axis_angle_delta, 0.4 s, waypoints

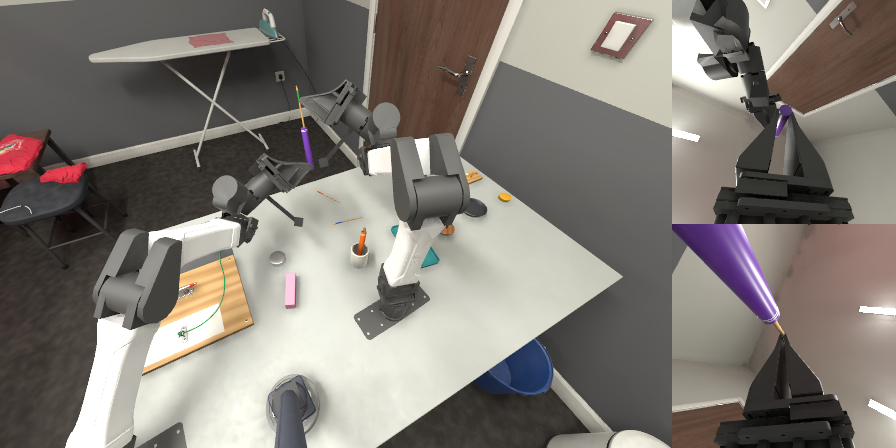R 466 -290 362, 71 52 47, -70 58 42, 3. L 408 -258 227, 10 -91 41, 88 -11 -46, 14. Camera -94 -40 642, 55 -33 -76, -52 -86 0

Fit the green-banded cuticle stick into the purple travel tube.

right position: -1.5 0.2 -2.6; rotation: -0.47 0.23 -0.85 3.0; gripper: 0.0
left position: 0.0 0.0 0.0; gripper: 1.0
